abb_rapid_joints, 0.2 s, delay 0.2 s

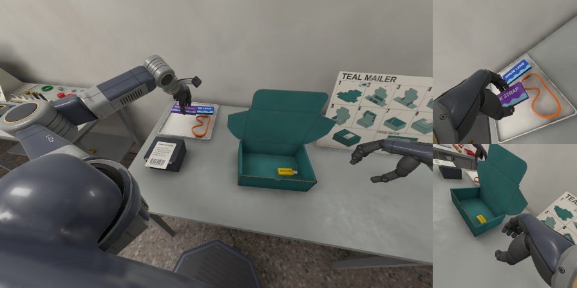R joints 50 64 -40 82 88 -102 -24, 494 -237 151, -15 23 -96, 61 78 9, 46, tips 15 16 124, 21 77 125, 4 77 125, -12 77 122, -28 80 109. L joints 73 91 -83 91 67 -68 41, 542 410 117, 1 0 -100, -95 -33 -1, 40, tips 15 -18 125, 23 -72 126, 7 -73 126, -10 -42 57, -22 -42 52. Torso joints 415. Base. Head 27 49. Camera 103 35 523, 58 30 -76, 45 -89 0
T_ROB_R: MoveAbsJ [49.6,63.9,-40.3,82.5,87.9,-101.5,-24.2], vmax, fine, tool0;
T_ROB_R: g_MoveTo 45.8;
T_ROB_R: Set_thumb [14.8,16.1,124.3];
T_ROB_R: Set_index [21.0,76.8,125.3];
T_ROB_R: Set_middle [4.1,77.0,125.0];
T_ROB_R: Set_ring [-12.1,77.4,121.6];
T_ROB_R: Set_little [-27.8,80.0,109.3];
T_ROB_L: MoveAbsJ [72.6,90.8,-82.9,91.5,67.3,-67.7,41.3], vmax, fine, tool0;
T_ROB_L: g_MoveTo 39.8;
T_ROB_L: Set_thumb [14.9,-17.8,124.7];
T_ROB_L: Set_index [23.4,-72.4,125.9];
T_ROB_L: Set_middle [6.5,-72.8,125.5];
T_ROB_L: Set_ring [-10.3,-41.8,56.9];
T_ROB_L: Set_little [-21.7,-41.5,51.7];
Set_torso [415.4];
Set_base [0.0,0.0,0.0];
Set_head [26.9,49.2];

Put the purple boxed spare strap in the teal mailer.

T_ROB_R: MoveAbsJ [49.5,64.1,-40.2,82.4,88.1,-101.6,-24.1], vmax, fine, tool0;
T_ROB_R: g_MoveTo 46.3;
T_ROB_R: Set_thumb [14.7,16.1,124.3];
T_ROB_R: Set_index [21.0,76.7,125.4];
T_ROB_R: Set_middle [4.1,77.0,125.1];
T_ROB_R: Set_little [-27.7,79.5,109.2];
T_ROB_L: MoveAbsJ [74.0,93.0,-82.1,110.6,64.4,-76.0,59.0], vmax, fine, tool0;
T_ROB_L: g_MoveTo 24.9;
T_ROB_L: Set_thumb [16.2,-30.4,122.7];
T_ROB_L: Set_index [22.7,-65.4,124.7];
T_ROB_L: Set_middle [6.1,-65.5,123.6];
T_ROB_L: Set_ring [-10.6,-42.1,56.6];
T_ROB_L: Set_little [-21.7,-41.5,50.7];
Set_torso [413.9];
Set_base [-0.1,-0.2,0.0];
Set_head [26.8,49.2];
